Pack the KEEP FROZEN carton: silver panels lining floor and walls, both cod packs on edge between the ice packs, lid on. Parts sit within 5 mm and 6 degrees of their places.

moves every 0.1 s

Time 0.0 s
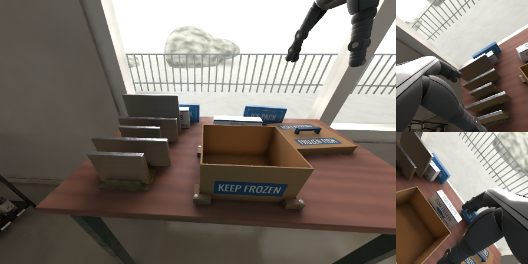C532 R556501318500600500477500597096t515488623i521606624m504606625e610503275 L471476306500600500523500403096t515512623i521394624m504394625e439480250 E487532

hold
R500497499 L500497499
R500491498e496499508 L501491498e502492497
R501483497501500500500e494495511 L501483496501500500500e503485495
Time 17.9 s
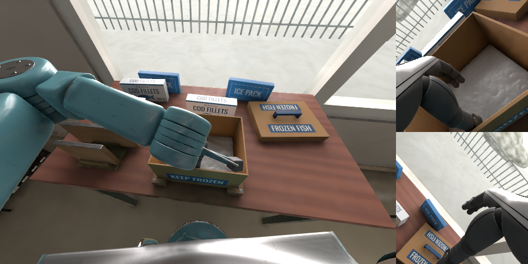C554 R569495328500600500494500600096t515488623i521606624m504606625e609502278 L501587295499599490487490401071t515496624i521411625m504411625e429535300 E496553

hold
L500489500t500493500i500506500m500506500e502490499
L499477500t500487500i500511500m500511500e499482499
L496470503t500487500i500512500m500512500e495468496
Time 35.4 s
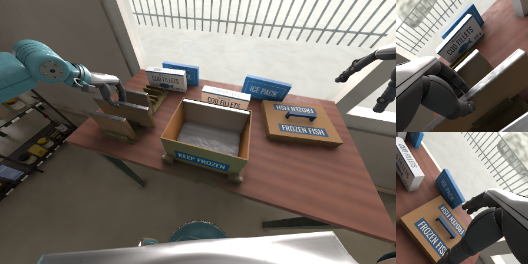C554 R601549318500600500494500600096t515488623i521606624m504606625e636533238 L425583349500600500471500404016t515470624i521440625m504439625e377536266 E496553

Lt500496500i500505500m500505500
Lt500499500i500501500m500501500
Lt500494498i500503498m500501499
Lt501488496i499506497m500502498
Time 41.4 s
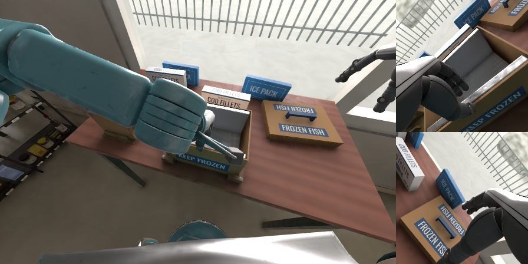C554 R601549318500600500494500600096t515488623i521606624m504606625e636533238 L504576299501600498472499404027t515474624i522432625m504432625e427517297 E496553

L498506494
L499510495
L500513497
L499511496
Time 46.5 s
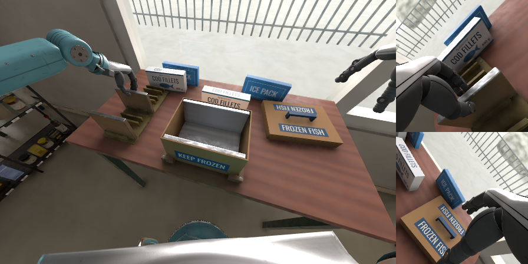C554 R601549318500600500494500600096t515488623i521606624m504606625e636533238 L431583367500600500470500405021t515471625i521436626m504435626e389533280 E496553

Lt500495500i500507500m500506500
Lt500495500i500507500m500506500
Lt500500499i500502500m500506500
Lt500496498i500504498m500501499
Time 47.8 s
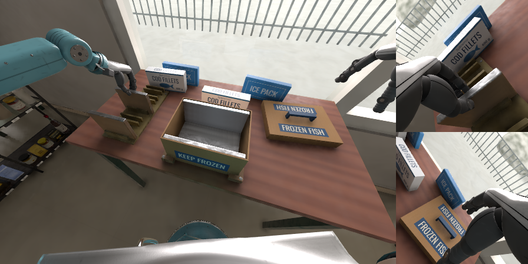C554 R601549318500600500494500600096t515488623i521606624m504606625e636533238 L431581367500600500470500405012t515467625i521441626m504440625e389532280 E496553

L503466499500505500500
L508461497500511500500
L519459495500516501500
L529461491500518501500e511482507
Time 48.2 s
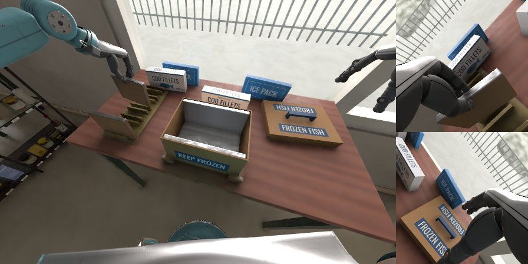C554 R601549318500600500494500600096t515488623i521606624m504606625e636533238 L435566366500600500457500410012t515467624i521441626m504440625e391527281 E496553

L538466489500520500500
L541471487500520500500
L543476484499520500500
L544478481499520500500
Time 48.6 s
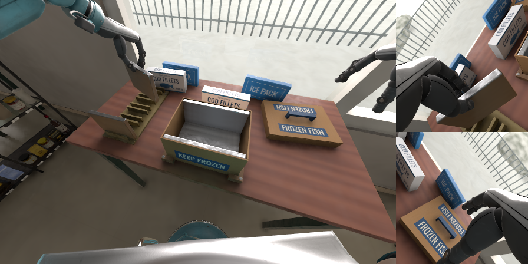C554 R601549318500600500494500600096t515488623i521606624m504606625e636533238 L451553360499600500433499426012t515467624i521441626m504440625e397522285 E496553

L543482476500520500500
L542487472500519500500e510493505
L540491468500519500500e509495505
L539494466500520500500e509497505
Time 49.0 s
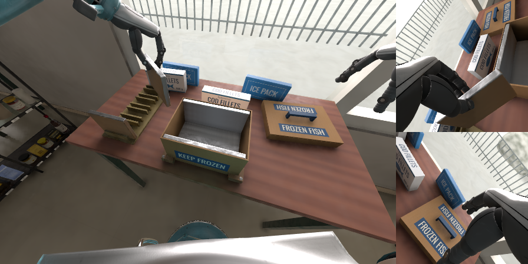C554 R601549318500600500494500600096t515488623i521606624m504606625e636533238 L469547348498600501415499448012t515467624i521441626m504440625e402519288 E496553

L538497463499520500500e509499505
L537500462499519500500e509500505
L535501463499519500500e511500506
L532502465500518500500
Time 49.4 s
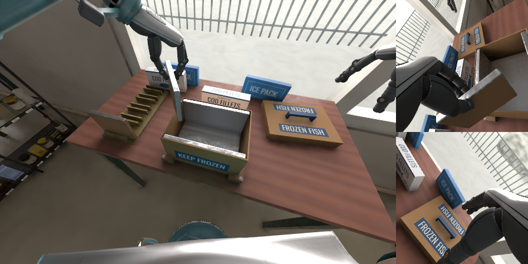C554 R601549318500600500494500600096t515488623i521606624m504606625e636533238 L485547333498600501403498474012t515467624i521441626m504440625e406519290 E496553

L525504473500511500500
L517506482499504500500
L508504491499501500500
hold
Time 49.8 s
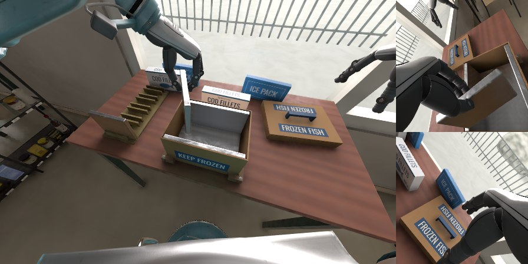C554 R601549318500600500494500600096t515488623i521606624m504606625e636533238 L492549324498600500401498484012t515467624i521441626m504440625e408519291 E496553

hold
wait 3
L500500501
hold
hold
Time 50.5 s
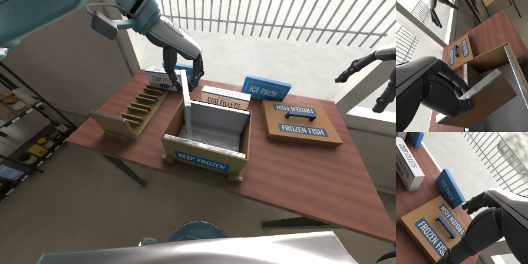C554 R601549318500600500494500600096t515488623i521606624m504606625e636533238 L493549325498600500401498484012t515467624i521441626m504440625e409519292 E496553

hold
L500504501499499499500
L500508502498498498500
L499516502
L499522501499501500500
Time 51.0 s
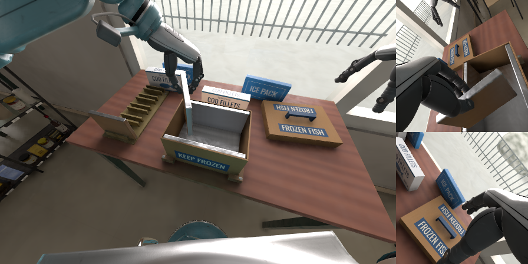C554 R601549318500600500494500600096t515488623i521606624m504606625e636533238 L493552325500600499402500483012t515467624i521441626m504440625e408522292 E496553

L497527500500505500500
L495529501500509500500e497515501
L492526502500513500500t503486496i499511496
L490521503500516500500
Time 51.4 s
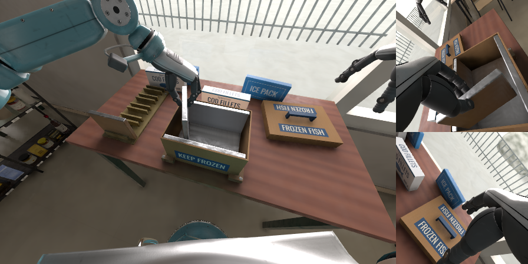C554 R601549318500600500494500600096t515488623i521606624m504606625e636533238 L491563325499600498400499495012t515467625i521441626m504440625e407528292 E496553

L489518503500517500500
L489518503499517500500
L489517503499516500500
L490517503500514501500
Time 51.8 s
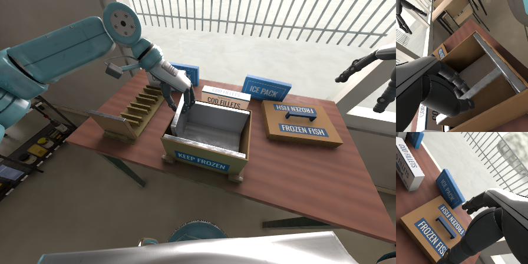C554 R601549318500600500494500600096t515488623i521606624m504606625e636533238 L486571327499600498402500519012t516467625i521441626m504440625e408535293 E496553

L493516502500509501500
L496514501t501489497i499508497m500503499
L498508501t500496499i500503499m500501500
Lt500501500i500499500m500499500
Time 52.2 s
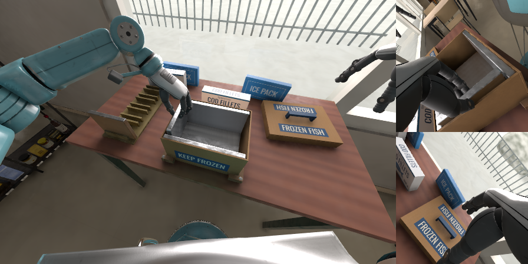C554 R601549318500600500494500600096t515488623i521606624m504606625e636533238 L484576327498600498404499527012t516467625i521441626m504440625e409538293 E496553

Lt500502500i500499500m500499500
L499502500500500500500t500503500i500499500m500498500
Lt500503500i500499499m500498499
Lt500507500i500494499m500494499
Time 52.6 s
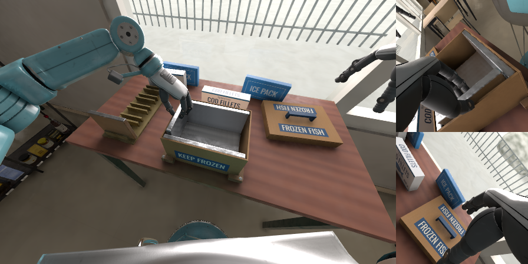C553 R601549318500600500494500600096t515488623i521606624m504606625e636533238 L484576327498600498404499527016t516468624i521438626m504438625e408538293 E496553

Lt500509500i500492499m500494500
Li500495500m500497501
hold
Lt500502500i500497500m500497500
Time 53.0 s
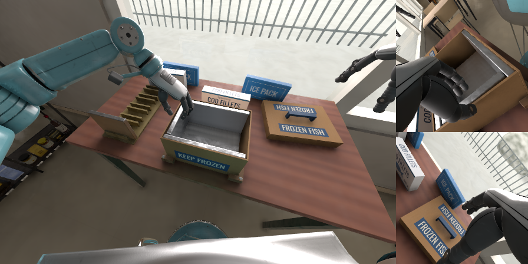C554 R601549318500600500494500600096t515488623i521606624m504606625e636533238 L483577327498600498404499527030t515476624i521432625m504433626e408538293 E496553

L498502501
L495505502i500498500
L496510501
L498513501
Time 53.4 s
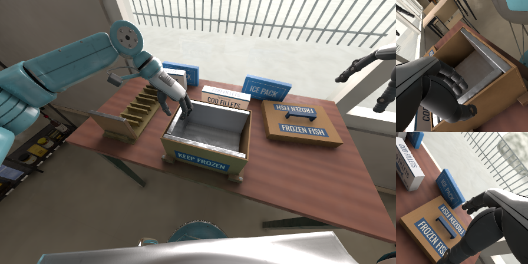C554 R601549318500600500494500600096t515488623i521606624m504606625e636533238 L482579328498600498404499527033t515477624i521429625m504430625e408539293 E496553

L496511501
L492506502e495500497
L493502502
hold
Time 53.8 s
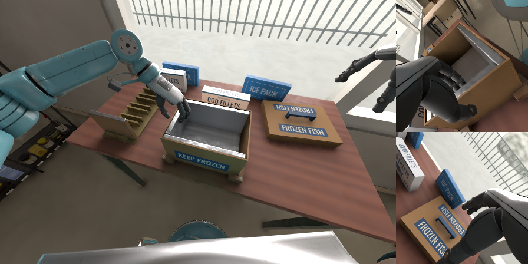C554 R601549318500600500494500600096t515488623i521606624m504606625e636533238 L480582329498600498404499527034t515477624i521429626m504428626e406540292 E496553

L502497500
L505495499
L505495499
hold
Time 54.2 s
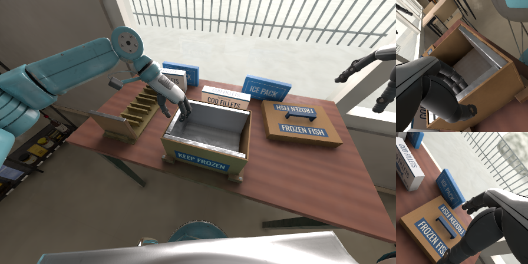C554 R601549318500600500494500600096t515488623i521606624m504606625e636533238 L481581328498600498404499527034t515477624i521429625m504429625e407540293 E496553

hold
hold
L500489499t500499500i500501500
L499479499500498500500t500495499i500504499m500502499
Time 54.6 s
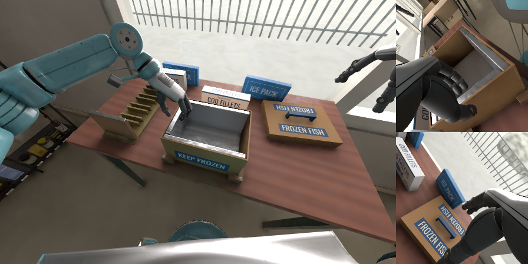C554 R601549318500600500494500600096t515488623i521606624m504606625e636533238 L481577328498600498404499527033t515477624i521430625m504429625e407539293 E496553

L493476500500491500500t500498500i500502500m500502500
L486480501500484500500t500498500i500502500m500501500
L479485501501481500500t500494499i500504499m500502499
L476490502501480500500t500501500i500501500m501500500e472491482
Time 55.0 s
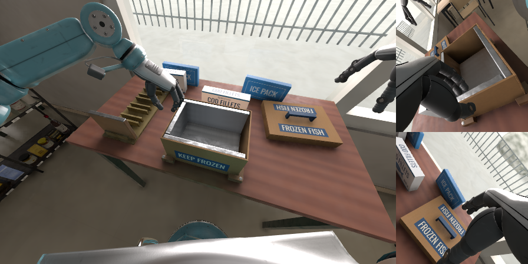C554 R601549318500600500494500600096t515488623i521606624m504606625e636533238 L475570328499600499400499504024t516472623i521434625m504432624e400535289 E496553

L474495502500480500500t500497500i500503500m500502500e473492481
L473498501500480500500t500502501i500498501m500500501
L473499501500480500500t500498500i500501500
L473499501500480500500t500502500i500498500
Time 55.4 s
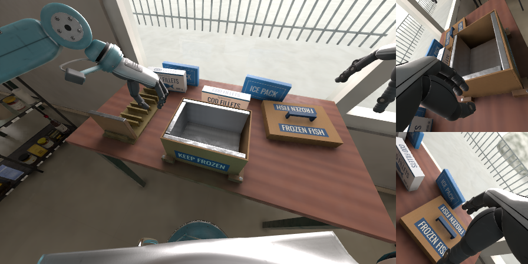C554 R601549318500600500494500600096t515488623i521606624m504606625e636533238 L464568329499600498403499475025t515472624i521434625m504432625e389532281 E496553

L473500501500481500500t500502500
L473500501501481500500
L474500501500480500500
L474500502500480500500
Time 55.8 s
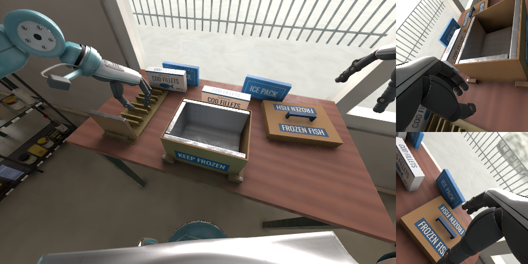C554 R601549318500600500494500600096t515488623i521606624m504606625e636533238 L452568330500600499415499448027t515474624i521432625m504432625e381532272 E496553

L473500502500480501500
L473500502501480501500
L473500501501481500500e488496480
L473500501500481500500
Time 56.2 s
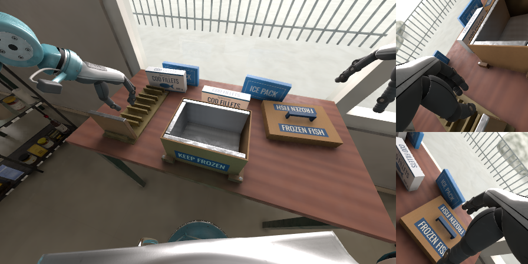C554 R601549318500600500494500600096t515488623i521606624m504606625e636533238 L441569330500600499433500426028t515474624i521432625m504432625e375531263 E496553

L473500501500480500500
L474501501500480500500
L474502501500480500500
L473503501500481501500
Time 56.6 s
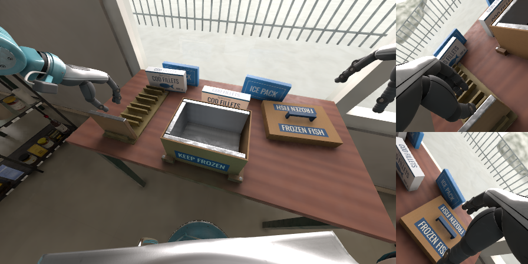C554 R601549318500600500494500600096t515488623i521606624m504606625e636533238 L430569331501600499458500409028t515474624i521432625m504432625e372531256 E496553

L473505502500485501500
L474508501500489500500
L481514501500494500500
L489518500
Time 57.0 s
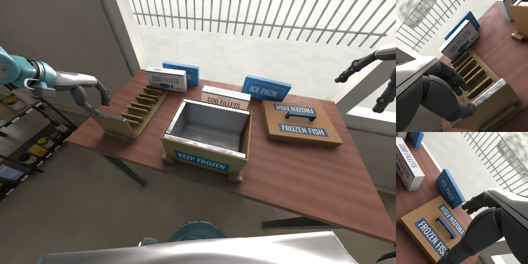C554 R601549318500600500494500600096t515488623i521606624m504606625e636533238 L420574332500600499470499405028t515474624i521432625m504432625e370533251 E496553

L496513500
hold
hold
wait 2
L500506501
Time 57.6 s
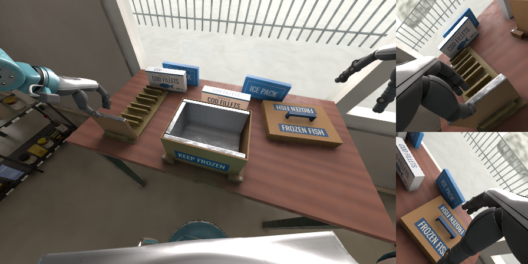C554 R601549318500600500494500600096t515488623i521606624m504606625e636533238 L420576331500600499470499405028t515474624i521432625m504432625e369534250 E496553

L500513500
L500516500
L500515500
L500509500
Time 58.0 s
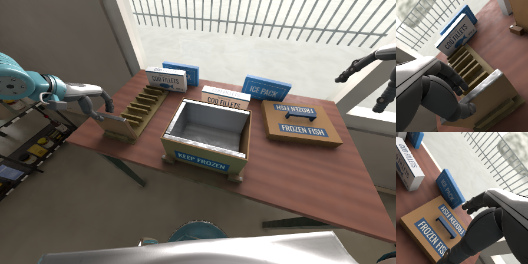C554 R601549318500600500494500600096t515488623i521606624m504606625e636533238 L420581332500600500470500405028t515474624i521432625m504432625e369535250 E496553

hold
hold
Lt500498500i500502500m500503500
L500500500t500496500i500504500m500505500
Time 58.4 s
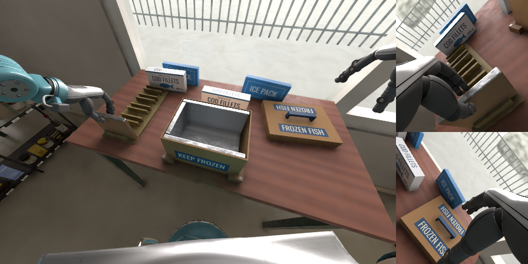C554 R601549318500600500494500600096t515488623i521606624m504606625e636533238 L420582332500600499470499405025t515473624i521433625m504433625e369536250 E496553

Li500504500m500505500
Lt500497500i500505500m500505500
Lt500497500i500505500m500505500
Lt500497500i500505500m500505500
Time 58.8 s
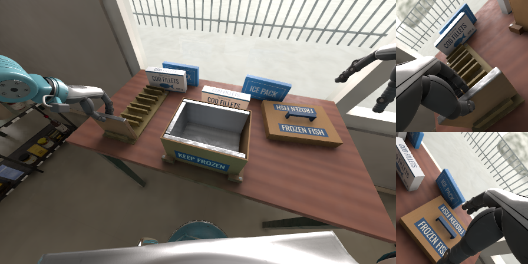C554 R601549318500600500494500600096t515488623i521606624m504606625e636533238 L420582332500600499470499405015t516469624i521439625m504440626e369536250 E496553

Lt500497500i500505500m500506500
Lt500501500i500501500m500501499
Lt500495499i500502499m500501499
Lt501489497i500505498m500502498
Lt501486496i500507497m500504498
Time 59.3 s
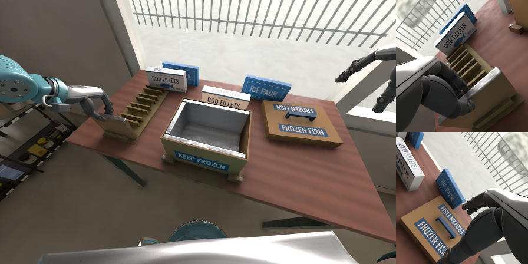C554 R601549318500600500494500600096t515488623i521606624m504606625e636533238 L420582332500600499470499405013t516469624i521441625m504441625e369536250 E496553

Lt501488496
Lt501488496i499508497m500505498
hold
hold
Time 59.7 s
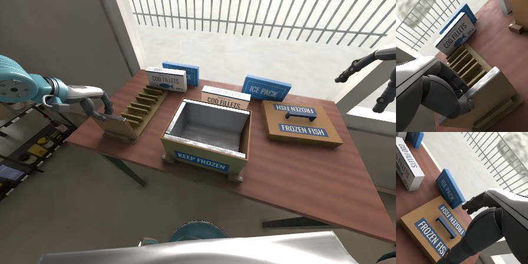C554 R601549318500600500494500600096t515488623i521606624m504606625e636533238 L420582332500600499470499405012t516468624i521441625m504441625e369536250 E496553

L500489500
L501476500
L503464499500504500500e501486502
L506457499500509500500e502484504
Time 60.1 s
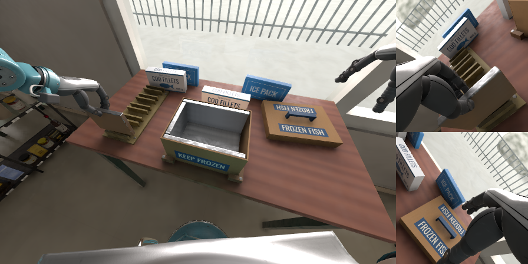C554 R601549318500600500494500600096t515488623i521606624m504606625e636533238 L420574331500600500468500405012t516468624i521441625m504442625e369533251 E496553

L516454498500513500500
L528456496500516500500
L539462494500517500500
L546469493500516499500
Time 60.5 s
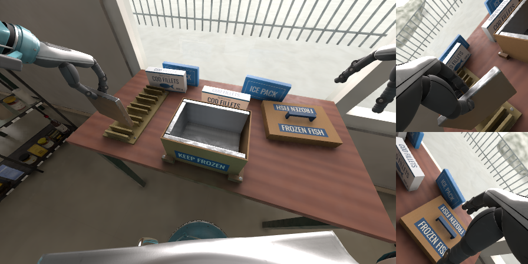C554 R601549318500600500494500600096t515488623i521606624m504606625e636533238 L431556330500600500448500414012t516468624i521441625m504442625e372527257 E496553

L550478492500516499500
L553484492500516499500e518487527
L555489491500517500500
L555491491500517500500
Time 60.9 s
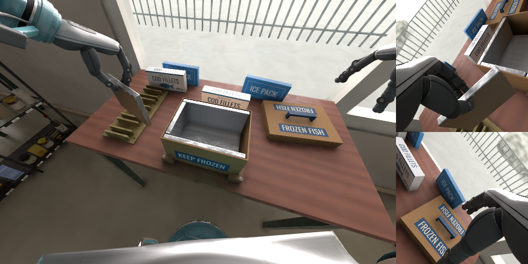C554 R601549318500600500494500600096t515488623i521606624m504606625e636533238 L453548326500600500430500429012t516468624i521441625m504442625e380522269 E496553

L555494492500516499500t500488497
L556498492500516499500
L556499492500516499500e532492528
L556500491500516499500
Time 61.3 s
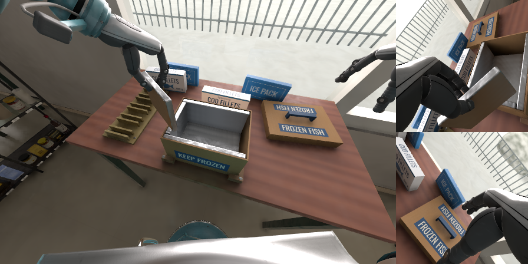C554 R601549318500600500494500600096t515488623i521606624m504606625e636533238 L477546322501600500415500448012t515468624i521441625m504442625e393519281 E496553

L555500491500516499500
L556501491500517499500
L556501491500517499500
L555501491500516499500e547498520
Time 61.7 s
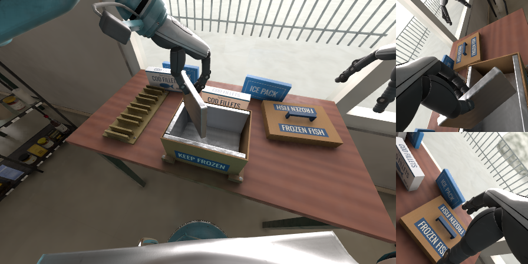C554 R601549318500600500494500600096t515488623i521606624m504606625e636533238 L500546318501600499405501470012t515468624i521441625m504442625e411518292 E496553

L549501492501513500500e541497514
L543501493501509500500e537497510
L537502495500505499500e532498507
L532502496
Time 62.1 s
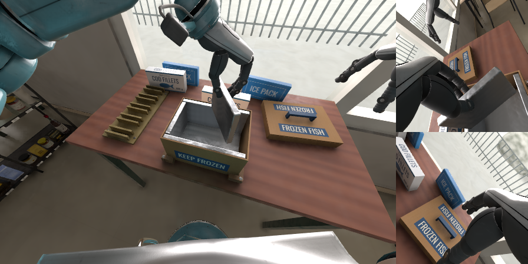C554 R601549318500600500494500600096t515488623i521606624m504606625e636533238 L519547315501600499401501484012t515468624i521441625m504442625e427517297 E496553

L526503496
L522504496
L513503498
hold
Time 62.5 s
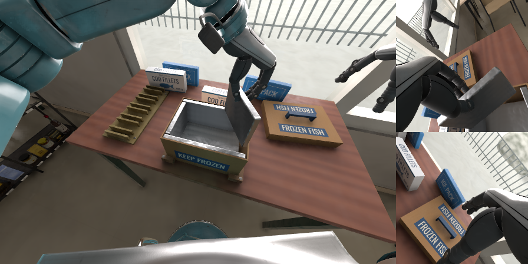C554 R601549318500600500494500600096t515488623i521606624m504606625e636533238 L528548314501600499401501485012t515468624i521441625m504442625e435517298 E496553

hold
hold
L500503499500501501500
L500507499501503501500
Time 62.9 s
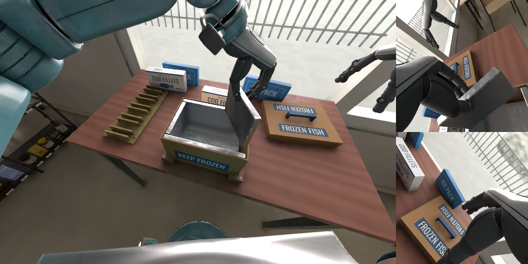C554 R601549318500600500494500600096t515488623i521606624m504606625e636533238 L528549314501600499401501485012t515468624i521441625m504442625e435517298 E496553

L501514499501504501500
L501521500500503501500
L503527499500505500500
L505529498500509500500
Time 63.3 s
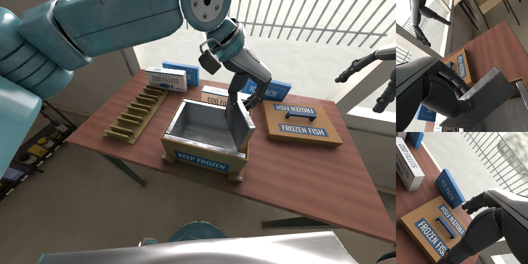C554 R601549318500600500494500600096t515488623i521606624m504606625e636533238 L529557314500600500400500491012t515468624i521441625m504442625e436522299 E496553

L508526497500513500500
L510521497500516500500
L511518497500517500500e517515502
L511518496500517500500e517513501
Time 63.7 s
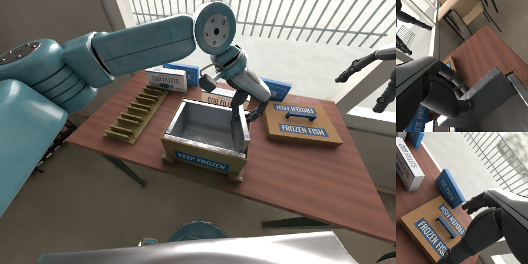C554 R601549318500600500494500600096t515488623i521606624m504606625e636533238 L533567312500600500401500512012t515468624i521441625m504442625e441530300 E496553

L511518496501516500500e517513500
L510517497501514499500e517509500
L507515498500509499500e509503499
L504514499t499491497i500506498m501503499e505501500
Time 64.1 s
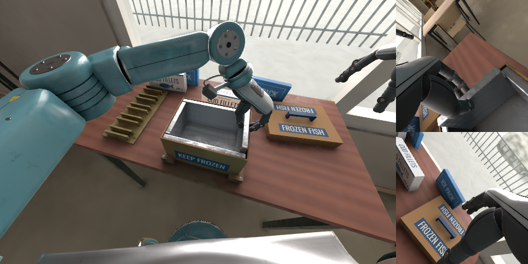C554 R601549318500600500494500600096t515488623i521606624m504606625e636533238 L537574311501600500405501532012t515468624i521441625m504442625e447534300 E496553

L502508500t500497499i500502499m500501499
Lt500501500i500499500m500499500
Lt500501500i500498500
Lt500501500i500498500m500498500
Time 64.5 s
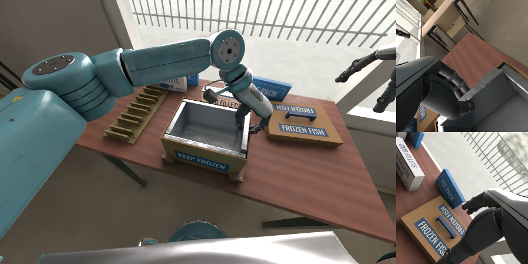C554 R601549318500600500494500600096t515488623i521606624m504606625e636533238 L538576311501600500405501532015t515470624i521440625m504440625e448534300 E496553

Lt500502500i500498500m500497500
Lt500505500i500495500m500493500
Lt500504500i500495500
Lt500502500i500496500
